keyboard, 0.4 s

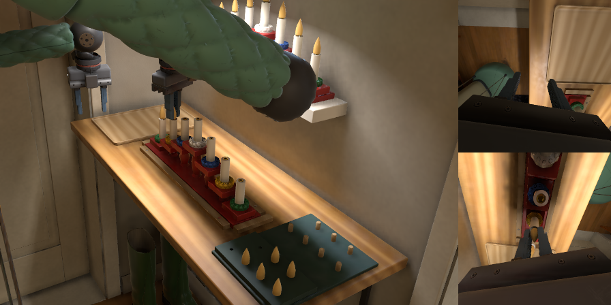R -122 544 1245, 0 100 0, -58 1 -81, 14. L -360 577 1328, 0 100 0, 92 0 38, 56. Base. Camera 684, 2 47 88, 100 -5 0

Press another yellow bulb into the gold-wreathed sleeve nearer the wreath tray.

R> d2 r6 w2 x14 L> f1 w1
